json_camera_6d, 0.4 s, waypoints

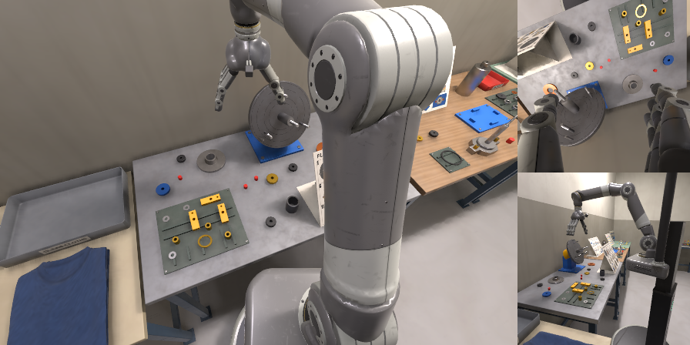R -26 -219 693, 0 59 80, -100 0 0, 152, tips 0 -92 176, 30 90 178, 0 90 178, -30 90 178. Base. Head 0 54. Camera 1694, 0 -59 -80
{"arm": {"position": [-0.026, -0.219, 0.693], "rotation": [-0.001, 0.804, -0.594, -1.000, -0.001, 0.001], "gripper": 0.152, "thumb": [0.000, -0.092, 0.176], "index": [0.030, 0.090, 0.178], "middle": [0.000, 0.090, 0.178], "ring": [-0.030, 0.090, 0.178]}, "base": [0.000, 0.000, 0.000], "head": [0.001, 0.935]}

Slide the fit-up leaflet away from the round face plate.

{"arm": {"position": [-0.020, -0.221, 0.688], "rotation": [-0.019, 0.802, -0.597, -1.000, -0.012, 0.015], "gripper": 0.145, "thumb": [0.000, -0.083, 0.176], "index": [0.030, 0.081, 0.178], "middle": [0.000, 0.081, 0.178], "ring": [-0.030, 0.081, 0.178]}, "base": [0.000, 0.000, 0.000], "head": [-0.001, 0.940]}
